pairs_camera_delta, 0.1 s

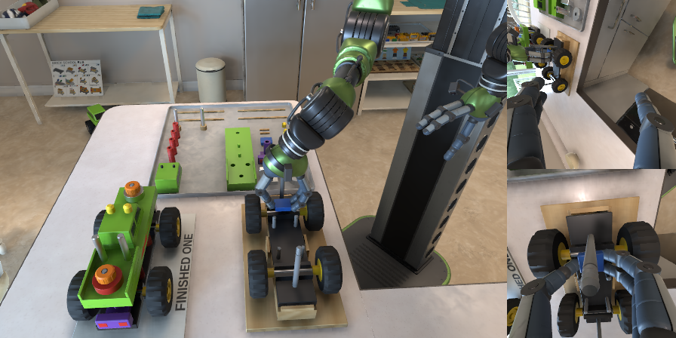R 65 75 796, 1 78 63, 100 -5 5, 31, tips 0 -24 145, 12 24 146, -12 24 146. L 424 -63 822, -65 70 28, 68 39 62, 126, tips 0 75 145, 12 -74 147, -12 -74 147. Base. Camera 1567, 0 -78 -63

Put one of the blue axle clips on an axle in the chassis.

R: position x=+1 y=+0 z=+4 rotation rx=+0.1 ry=+1.0 rz=+0.1 grip=-15 thumb thumb_x=+0 thumb_y=+11 thumb_z=-3 index index_x=+0 index_y=-9 index_z=-3 middle middle_x=+0 middle_y=-8 middle_z=-3 | L: position x=+0 y=+0 z=+0 | base forward=+0 left=+0 turn_left=+0.0
